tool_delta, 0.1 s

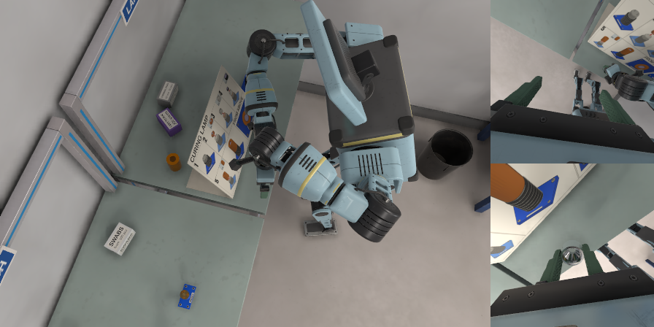R 66 1458 662, 1 100 -1, 68 0 73, 38. L 51 1122 450, 0 100 0, -1 0 100, 110. Base. Camera 1521, 0 92 40, 100 0 0

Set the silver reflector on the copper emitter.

R534529476500500500492 L500501500 B500500500
